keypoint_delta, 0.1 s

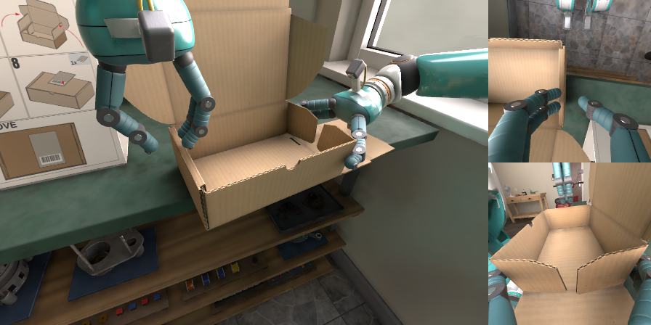R 110 200 325, -84 32 -45, -45 6 89, 126, tips 0 -92 134, 12 91 136, -12 90 136. L -91 135 223, -1 100 4, -90 1 -45, 25, tips 0 22 145, 12 -20 146, -12 -21 147. Base. Head -27 38. Camera 1034, 0 62 79, 100 0 0

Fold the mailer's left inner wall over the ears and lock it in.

R500500500t500500500i500499501m500501500 L497510504498499489506501493t500500500i500500500m500500500 B500500500
